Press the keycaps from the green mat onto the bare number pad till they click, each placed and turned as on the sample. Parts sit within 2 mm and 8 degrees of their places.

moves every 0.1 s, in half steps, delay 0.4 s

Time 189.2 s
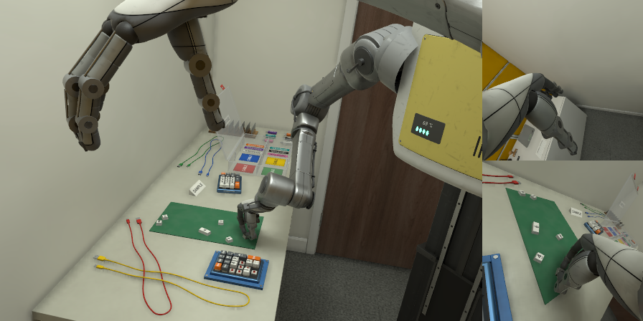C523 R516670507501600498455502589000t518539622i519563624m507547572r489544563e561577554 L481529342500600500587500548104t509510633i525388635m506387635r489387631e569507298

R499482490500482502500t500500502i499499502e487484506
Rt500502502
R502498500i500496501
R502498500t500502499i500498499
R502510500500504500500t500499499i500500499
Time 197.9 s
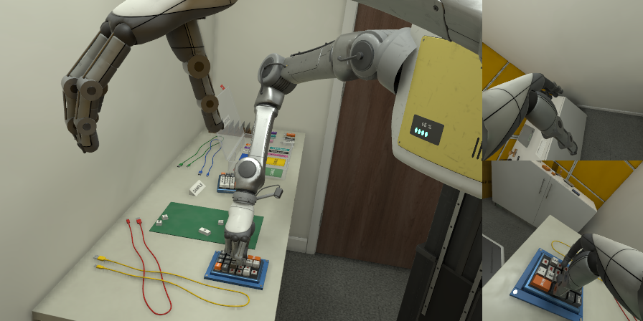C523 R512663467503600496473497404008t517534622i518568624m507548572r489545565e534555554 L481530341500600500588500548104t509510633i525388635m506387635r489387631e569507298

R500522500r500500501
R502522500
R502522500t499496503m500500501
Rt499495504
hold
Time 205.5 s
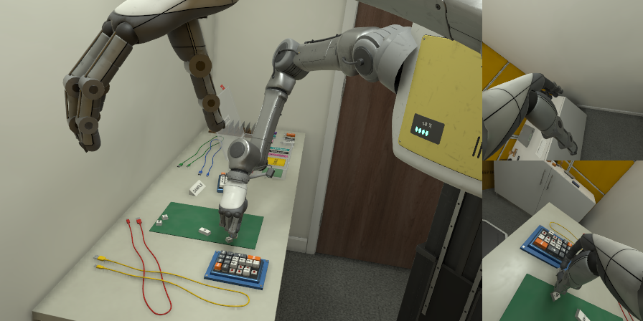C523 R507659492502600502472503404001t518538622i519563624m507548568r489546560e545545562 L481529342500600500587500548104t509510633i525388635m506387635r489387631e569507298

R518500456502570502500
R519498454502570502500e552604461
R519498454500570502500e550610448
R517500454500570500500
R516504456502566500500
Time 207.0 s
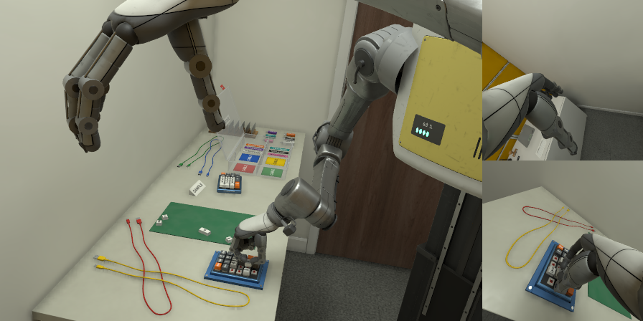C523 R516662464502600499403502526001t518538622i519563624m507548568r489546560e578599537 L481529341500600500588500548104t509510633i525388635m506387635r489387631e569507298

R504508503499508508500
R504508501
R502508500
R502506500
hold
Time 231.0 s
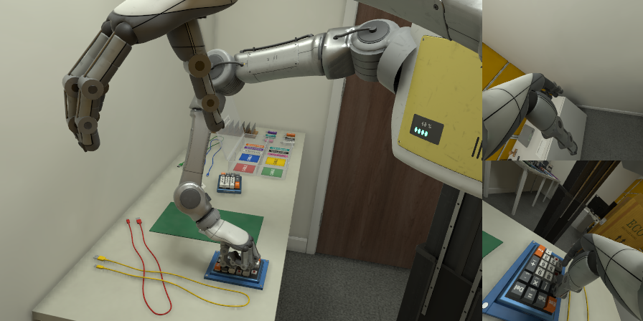C523 R510664460514599496595486472009t517533621i518570624m507546579r489544571e493549512 L481529342500600500588500548104t509510633i525388635m506387635r489387631e569507298

Rt499496505
Rt499495506
R506516501500500502500t498491505i499502500
R510494501506500515500t497489506
R510472503508500527500t497487506i499503500
R504466515505508521500t498489504
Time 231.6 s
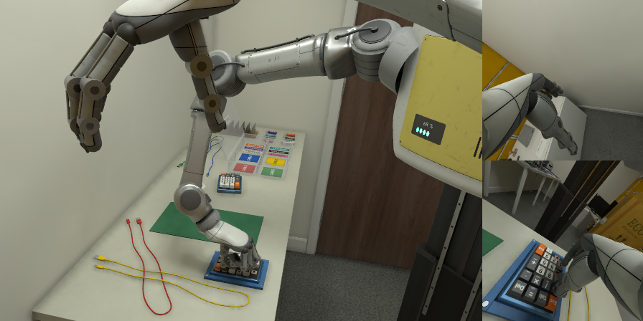C523 R510665460513599496595487472008t517535619i518571623m507547580r489544571e493550511 L482529341500600500587500548104t509510633i525388635m506387635r489387631e569507298

R500472530501518508500t500500499
R495486564500534500500t501505497
R491498592500548498500i500499500
R487510609500558500500
R484518615500560500500
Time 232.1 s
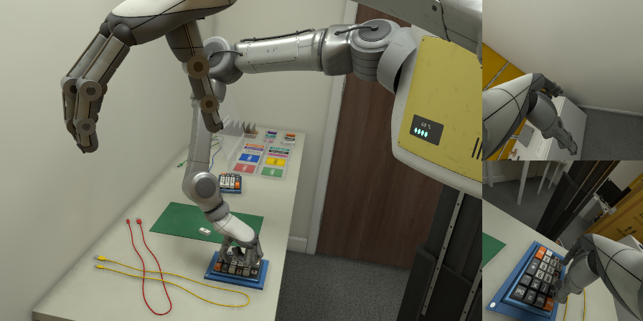C523 R510661462498600501595502468021t515523625i517573623m507547580r489544571e492541513 L481530341501600500588500548104t509510633i525388635m506387635r489387631e569507298

R482520613500560502500t500501500
R486520603500554502500
R489520577500542502500
R495520550500528502500
R499514522
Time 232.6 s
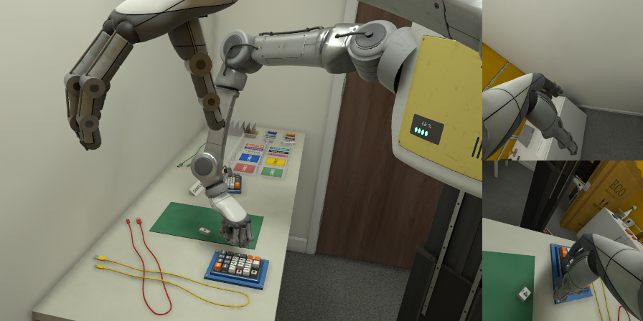C523 R506662487500600502571501429016t516528622i518573624m507547580r489544571e506538535 L481529342500600500588500548104t509510633i525388635m506387635r489387631e569507298

R501508504
R500502498500500502500
hold
hold
hold
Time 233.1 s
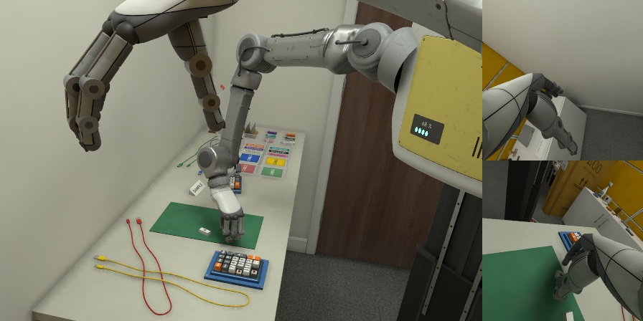C523 R504667502500600502549501413015t516529622i518573624m507547580r489544571e517539546 L481529342500600500587500548104t509510633i525388635m506387635r489387631e569507298

R504506499t501504500i501497500
R504514499t501505500i501495500
R504512499t501505500
R504506499t501505500i500495500
R502502500t501505500i500495500
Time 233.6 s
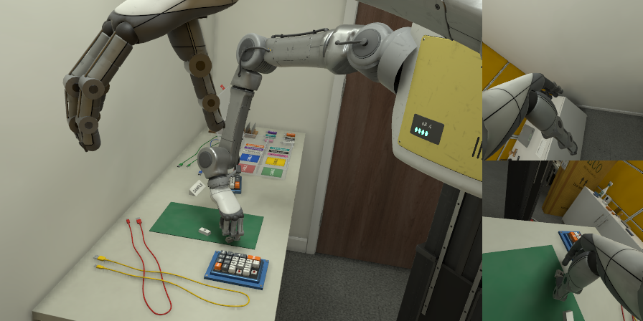C523 R504668502499600501549502413015t516529622i518573624m507547580r489544571e517540546 L481529342500600500588500548104t509510633i525388635m506387635r489387631e569507298

Rt501505500i500495500
Rt501505500i501495500
R502498498t501505500i501495500
Rt500502499i500498499
Rt500505498i500495497m500500498r500500498
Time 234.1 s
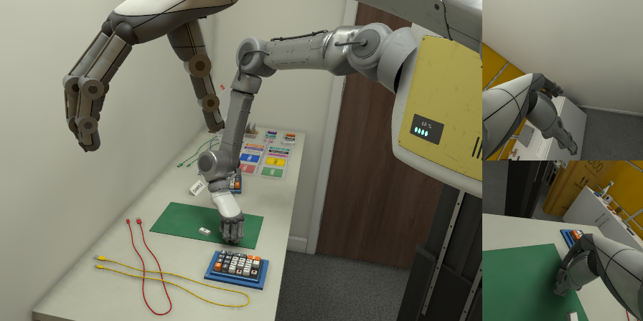C523 R504670502499600501549502413003t517537623i518566624m507547580r489544571e517542545 L481529342500600500588500548104t509510633i525388635m506387635r489387631e569507298

Rm500500497r500500497
Rt501507498i501494498m500500496r500500497
Rt501507498m500500497r500500497
Rt501508497i501493497m500500497r500500497
R502498500t501508497i501492496m500500497r500500497
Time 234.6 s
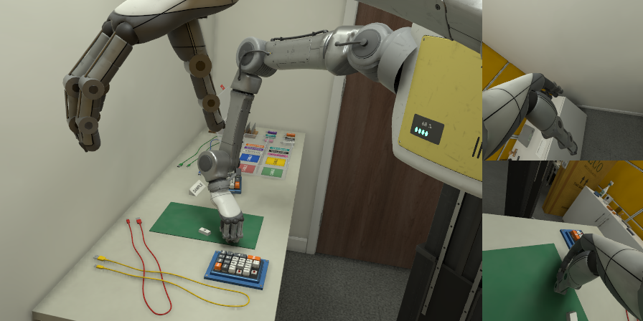C523 R504670502499600501549502413001t518538623i519564624m507547579r489544570e517542545 L481529342500600500587500548104t509510633i525388635m506387635r489387631e569507298

R502494500
R502486500m500500497r500501497
R503476496500502500500
R506468483500508500500t501509497m500500497r500501497
R509462467500518500500
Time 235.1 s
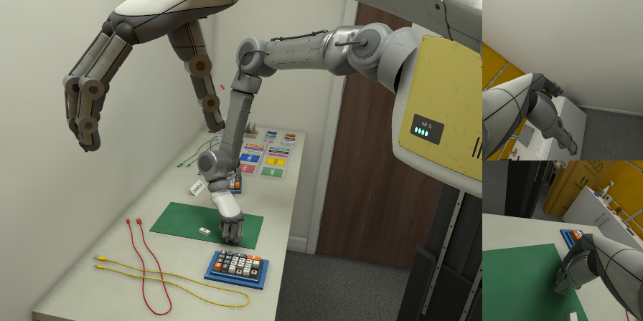C523 R504670502499600501549502413001t518539623i519564624m507547573r489544566e517542545 L481529342500600500587500548104t509510633i525388635m506387635r489387631e569507298

R515460437500534500500t501509497m500501498r500501498
R519466410500548500500
R523480392498556500500
R524492386498562502500t501509497m500501499r500501499
R523498390500560502500
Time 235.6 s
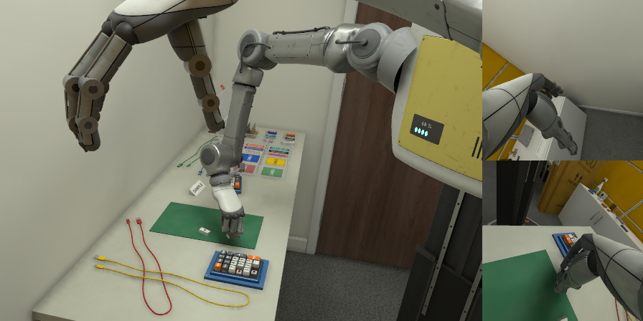C523 R505663497499600502541502409001t518539623i519564624m507547569r489545562e518537547 L481529342500600500587500548104t509510633i525388635m506387635r489387631e569507298

R522498400500556502500
R517504426500542502500
R511512453500528502500
R505512477498514502500
R503508490
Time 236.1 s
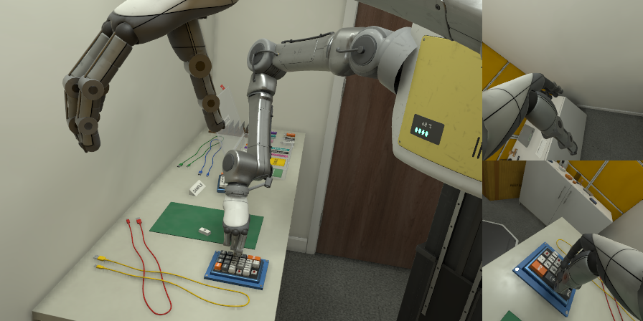C523 R510660470501600502491502400001t518539623i519564624m507548568r489547560e525544551 L481529342500600500587500548104t509510633i525388635m506387635r489387631e569507298

hold
hold
hold
R502504498501500494500
R502508500502498488500
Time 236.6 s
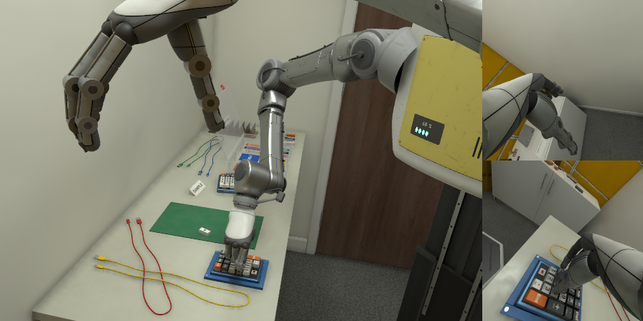C523 R512662461501600501474502404001t518539623i519564624m507549568r489547560e533558552 L481529342500600500588500548104t509510633i525388635m506387635r489387631e569507298

R500506500
R500506500
R502506500
R504506501
hold
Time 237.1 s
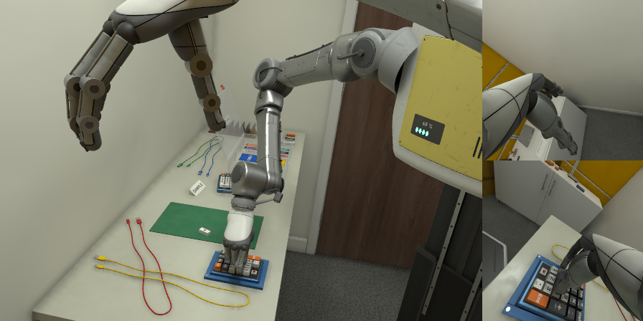C523 R512663461506600502475503403001t518539623i519564624m507549568r489547560e530558550 L481529342500600500587500548104t509510633i525388635m506387635r489387631e569507298

hold
hold
hold
Rt501506498i501494498
R502498498t500502499i500498499
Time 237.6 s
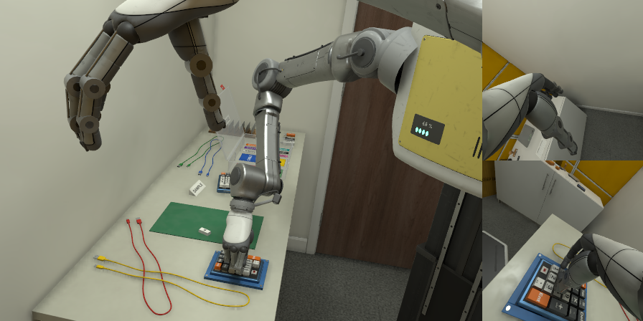C523 R512665461506600502475503403001t518539623i519564624m507549568r489547560e530558550 L481529342500600500587500548104t509510633i525388635m506387635r489387631e569507298

R502496498t500499500i500501500
R502494498
R499490494t500499500i500502500
R495488489498500502500t499496500i499503500m500499504r500498504
R493490481482500510500t499493500i499506500m500498507r500497507
R493494479469500518500i499504500m500498508r500497507
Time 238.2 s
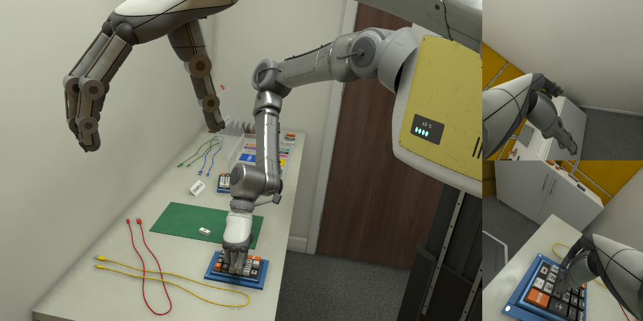C523 R512665461506600502475503403001t518539623i519564624m507549568r489547560e529558550 L481529342500600500587500548104t509510633i525388635m506387635r489387631e569507298

R495502489475502517500i500502500m500500507r500499506
R500508500t500499499m500501505r500500504
R502516498m500500502r500500503
R502520498m500500502
R502522498r500500501
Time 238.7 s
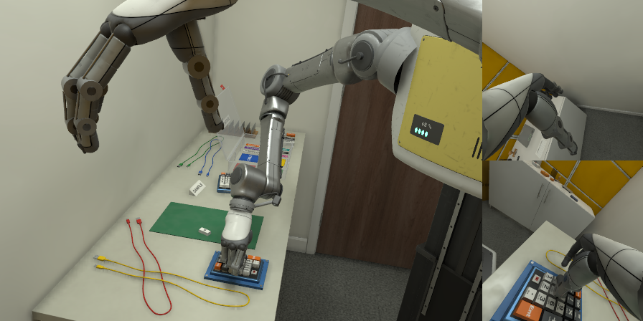C523 R509663457499599489475489404010t517532623i518570624m507546575r489543567e537563552 L481530341501600500588500548104t509510633i525388635m506387635r489387631e569507298

R502524500
hold
R502520500t499498504
hold
Rt499496505
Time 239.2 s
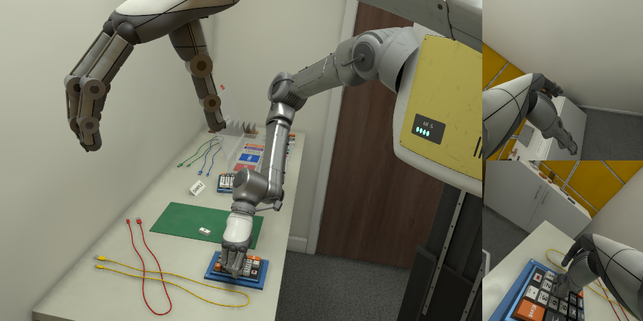C523 R509665456496599487475486404009t517533619i518570624m507547580r489543571e542568552 L482529341500600500588500548104t509510633i525388635m506387635r489387631e569507298

R503516496500500500500t498492506i499503500
R501494494515500496500t498491506
R499472496527502494500t498490507
R492466511521504495500t498490505
R489470533508506497500t500499499
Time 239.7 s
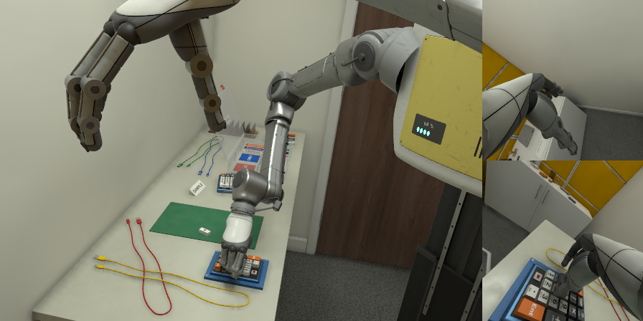C523 R509665457497599488475487404008t517534619i518570624m507547580r489543571e541567552 L482529342500600500588500548104t509510633i525388635m506387635r489387631e569507298

R481482566502512500500t501503497
R467492592500518500500t501505497
R454500609500520500500
R450506612500522500500
R448512614500522500500
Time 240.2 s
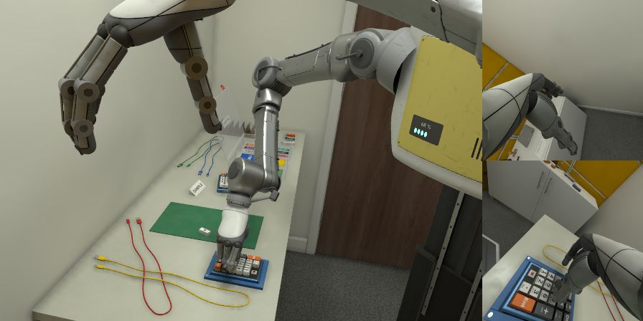C523 R507660459501600502472502404020t515524626i517573624m507547580r489543571e530557551 L481530341501600500587499548104t509510633i525388635m506387635r489387631e569507298

R450518614500522502500
R454520611502522502500
R460520601502520502500
R469518574502514502500
R481520548502510500500
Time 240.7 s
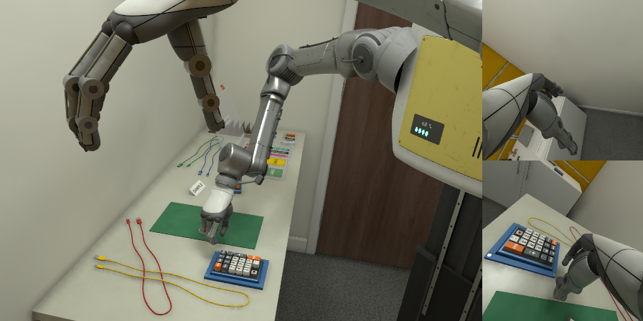C523 R494661490502600501454502411015t516529623i517573624m507547580r489543571e540549559 L481529342500600500587500548104t509510633i525388635m506387635r489387631e569507298

R491514521
hold
R504500499
hold
hold
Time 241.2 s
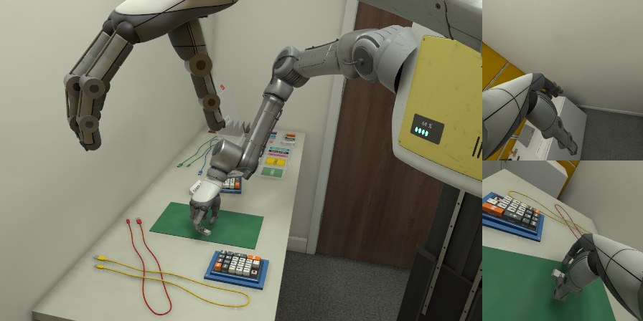C523 R485667510502600501442502418015t516529623i517573624m507547580r489543571e545550561 L481529342500600500588500548104t509510633i525388635m506387635r489387631e569507298

R502498498
hold
hold
hold
R502498498
hold
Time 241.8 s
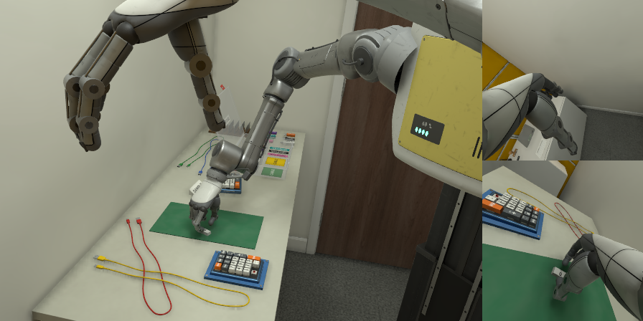C523 R485667510501600502442502418015t516529623i517573624m507547580r489543571e545551561 L481529342500600500587500548104t509510633i525388635m506387635r489387631e569507298

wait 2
R504504499t501504500i501496500
R505512497500502502500t501506500i501494500
R504512499
R502506500500502500500t501506500i500494500
R500500500t501506500i500494500
Rt501506500i501494500
Rt501506499i501494499
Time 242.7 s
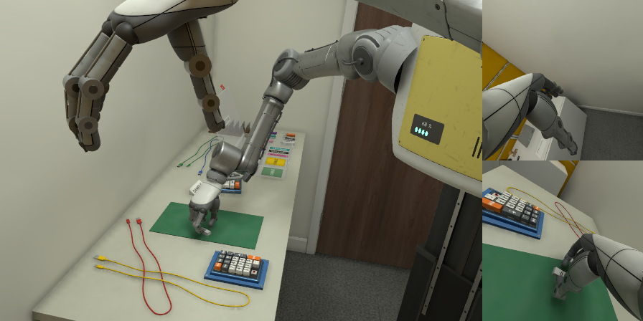C523 R485669510501600502442502419010t517532623i518570624m507547580r489543571e546552560 L481529342500600500587500548104t509510633i525388635m506387635r489387631e569507298

Rt500503499i500497499
Rt501506498i501494497m500500498r500500498
Rt501506497m500500497r500500497
Rt501507497i501493496m500500496r500500497
Rt501508497i501492496m500500497r500500497
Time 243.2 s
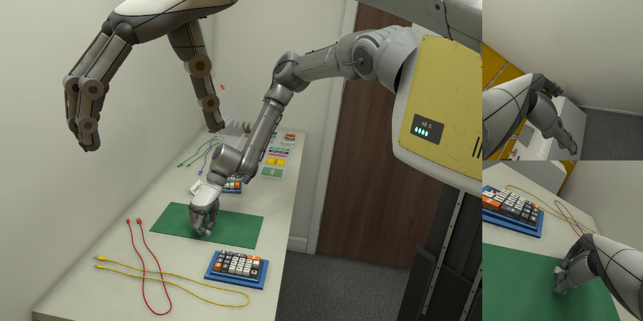C523 R485670510501600502441502419001t518538623i519563625m507547580r489543571e546553560 L481529342500600500587500548104t509510633i525388635m506387635r489387631e569507298

Rt501509497m500500497r500500497
Rt501509497i502491496m500500497r500500497
hold
R504494499t501509497m500500497r500501497
R504486499
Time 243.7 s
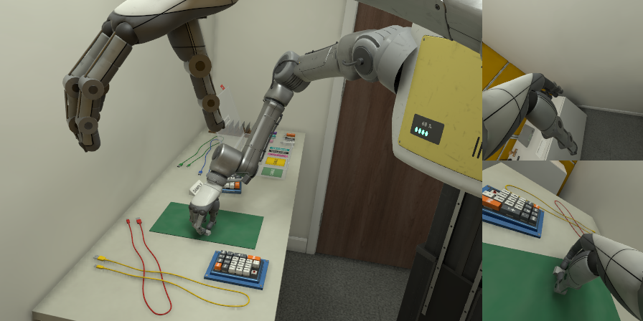C523 R485670510501600502441502419001t518538623i519563624m507547576r489543568e546554560 L481529342500600500587500548104t509510633i525388635m506387635r489387631e569507298

R504476499500498500500t501509497m500500497r500501497
R507466493500492500500
R512460484500482500500t501509497m500501497r500501498
R523462469500466500500
R532468456500450500500
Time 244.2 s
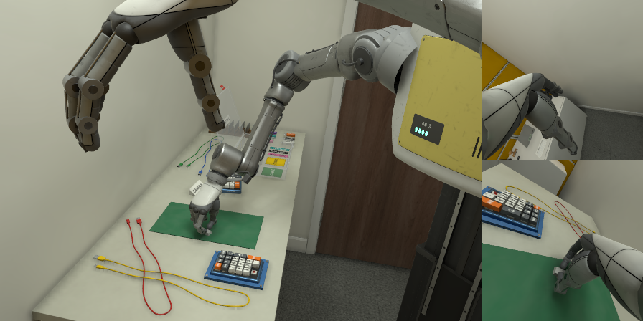C523 R485669510501600502441502419000t518538623i519563624m507547572r489544564e546553560 L481529342500600500588500548104t509510633i525388635m506387635r489387631e569507298

R539480449498442500500m500501499r500501499
R544490448498438500500
R546496446500436498500
R544496448500436498500e441500463
R544498446500436498500
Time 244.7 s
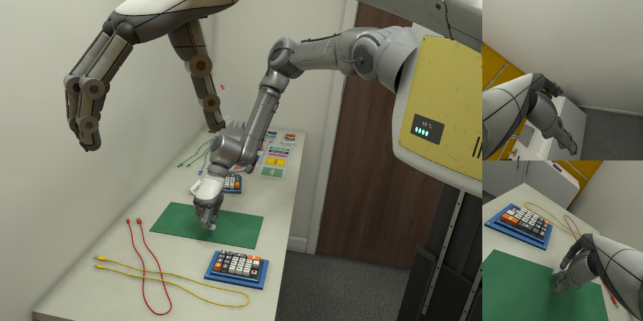C523 R489661504500600502461502408001t518539623i519563625m507548568r489545561e539542560 L481529342500600500587500548104t509510633i525388635m506387635r489387631e569507298

R544500446500436498500
R542498443500434498500
R542498445500434498500
R544498444500436498500
R544498444500436498500
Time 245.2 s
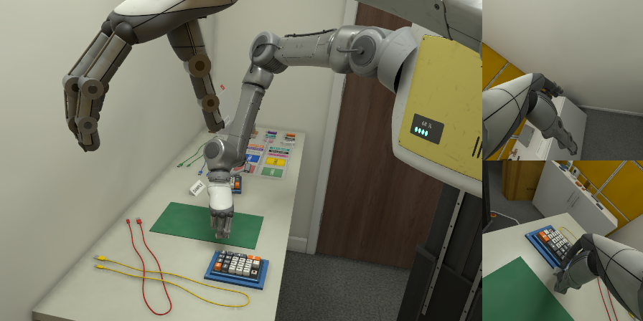C523 R498659492499600502511502401001t518539623i519563625m507549567r489546560e525539552 L481529342500600500587500548104t509510633i525388635m506387635r489387631e569507298

R542498443500436498500
R542498445500436498500
R542502445500438498500
R537506449502444498500
R528508461502458500500
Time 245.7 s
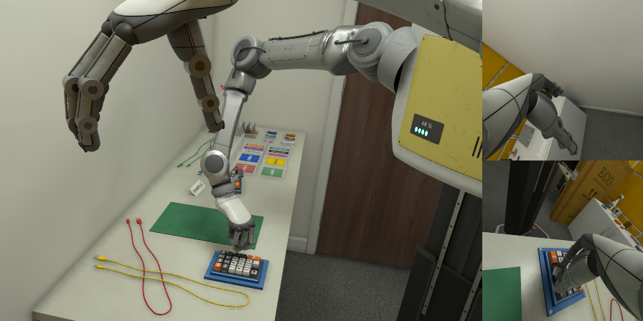C523 R509660477498600501563502423001t518539623i519563625m507549567r489546560e512542541 L481529342500600500587500548104t509510633i525388635m506387635r489387631e569507298

R519508476500472500500
R512508488500486498500
hold
hold
R502500500
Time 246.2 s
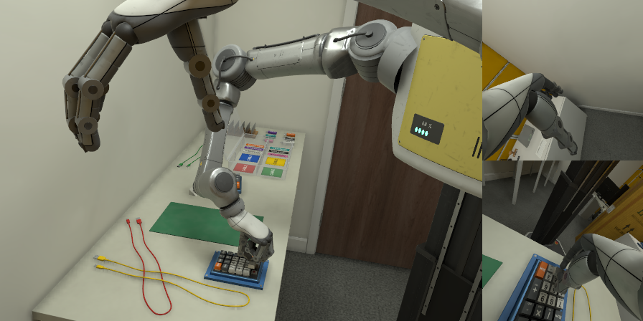C523 R519661464498600500595502468001t518539623i519563625m507549567r489546560e501548525 L481530341500600500587500548104t509510633i525388635m506387635r489387631e569507298

hold
hold
R500502498500506498500
R500504498498510498500
R502506500498508498500
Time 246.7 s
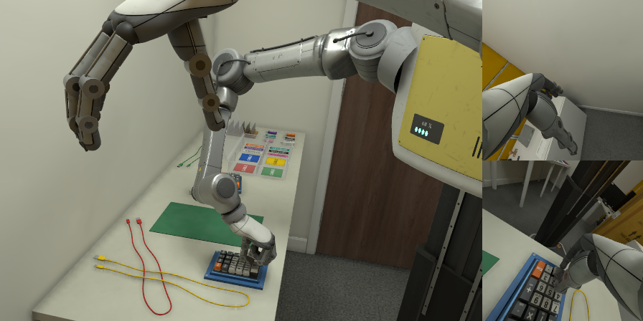C523 R521662462499600500596501474001t518539623i519563625m507549567r489546560e499550523 L481529342500600500588500548104t509510633i525388635m506387635r489387631e569507298

R502508500
R502508498
R502506498
hold
hold
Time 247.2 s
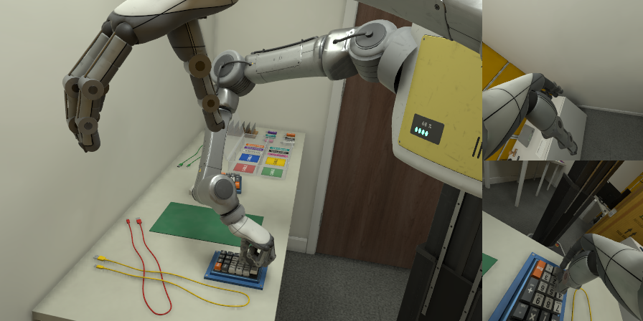C523 R520663462500600500595500469001t518539623i519563625m507549567r489546560e500551523 L481529342500600500587500548104t509510633i525388635m506387635r489387631e569507298

hold
Rt501505498i500496498
R502498498t500501500i500499500
R502496498t500499500i500501500
R504494499
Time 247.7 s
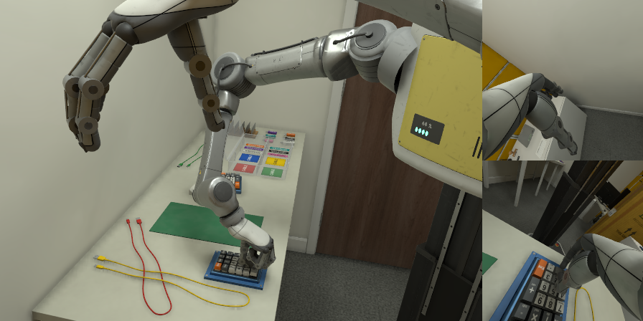C523 R520665462501600500595499469001t518539623i519563625m507549567r489546560e501552523 L481529342500600500587500548104t509510633i525388635m506387635r489387631e569507298

R508490497t500498500i500502500
R513488494500500498500t499496500i499504500m500499505r500498505
R520490489496500485500t499494499i499506499m500499506r500497507
R522494485491500475500m500500506r500498508
R516502488493500481500m500500507r500499506
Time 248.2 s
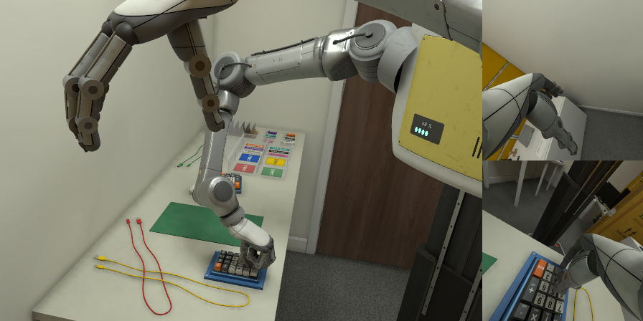C523 R521664462501600500595499469002t518538623i519564625m507549567r489546560e501552523 L481529342500600500588500548104t509510633i525388635m506387635r489387631e569507298

R507508495m500500506r500500504
R502514498m500499505
R504520499r500500502
R504522501r500500501
R506522501t500500502
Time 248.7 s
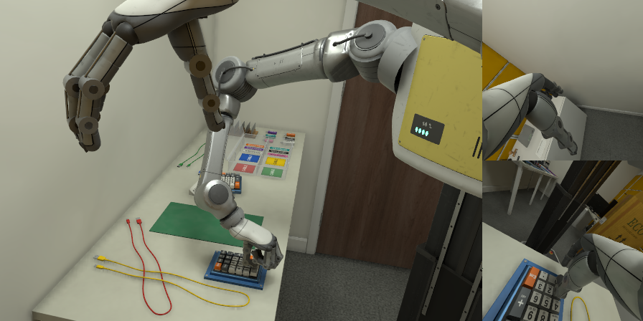C523 R525663459513599496594486469011t517532622i518570624m507548575r489543568e502555523 L481529342500600500587500548104t509510633i525388635m506387635r489387631e569507298

R506522501
Rt500499505
Rt499498505
Rt499497506
R510516499500500498500t498492506i499503500
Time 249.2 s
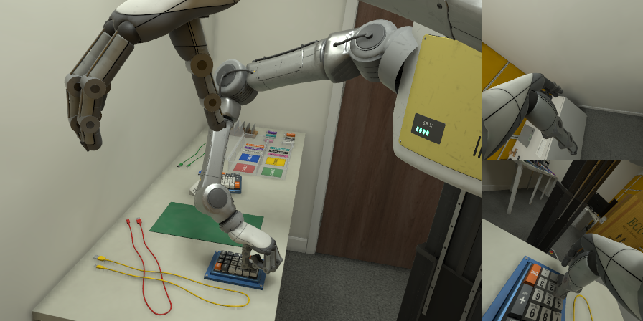C523 R524665459512599496594487469009t517533619i518570624m507547580r489543571e502557522 L482529342500600500588500548104t509510633i525388635m506387635r489387631e569507298

R512494500504500513500t497487506i499507500
R512472500509500525500t497482506i499509500
R508458499505508521500t496477504i499510501
R506450497501520508500t498489502i499509503
R515430496500538500500t500498500
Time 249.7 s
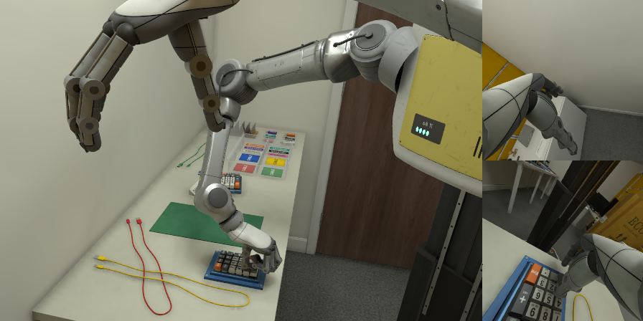C523 R524665459511599497594488469009t517533620i518571624m507547580r489543571e502557522 L481530342500600500588500548104t509510633i525388635m506387635r489387631e569507298

R523408495500552498500t501504499
R534394491500560498500
R542398488498558500500
R540420487498546500500e518438527
R530448490498528498500
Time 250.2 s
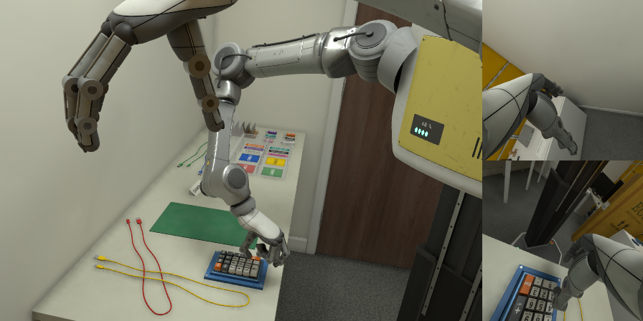C523 R526654459498600501589502455037t513512626i516585626m507547580r489543571e501544527 L481529341500600500588500548104t509510633i525388635m506387635r489387631e569507298

R515474492500514498500
R506490497
hold
hold
hold
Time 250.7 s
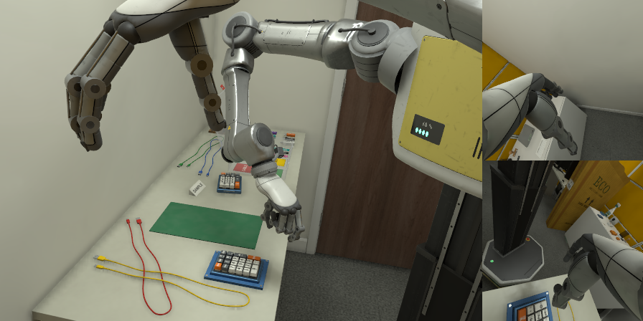C523 R534632457499600501562502422034t514516625i516585627m507547580r489543571e506527537 L482529342500600500587500548104t509510633i525388635m506387635r489387631e569507298

hold
R504500499
hold
hold
hold
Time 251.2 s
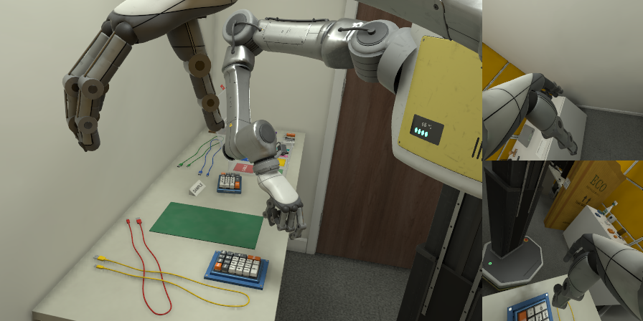C523 R534631457499600502561502421034t514516625i516585627m507547580r489543571e507526538 L481529342500600500588500548104t509510633i525388635m506387635r489387631e569507298

hold
hold
hold
hold
hold
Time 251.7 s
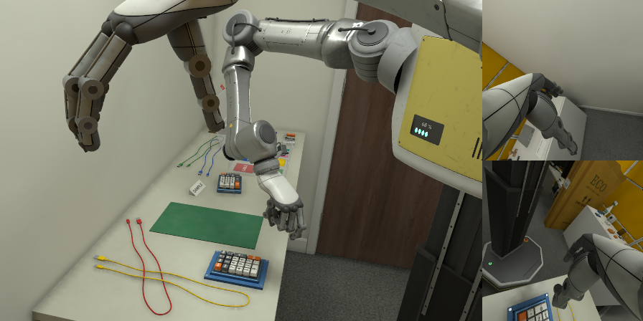C523 R535631457499600502561502421034t514516625i516585627m507547580r489543571e507526538 L481529342500600500587500548104t509510633i525388635m506387635r489387631e569507298

hold
hold
hold
hold
hold
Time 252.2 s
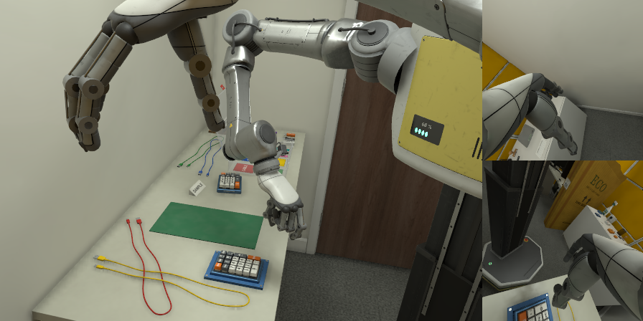C523 R535631457499600502561502421034t514516625i516585627m507547580r489543571e507526538 L481529342500600500587500548104t509510633i525388635m506387635r489387631e569507298

done
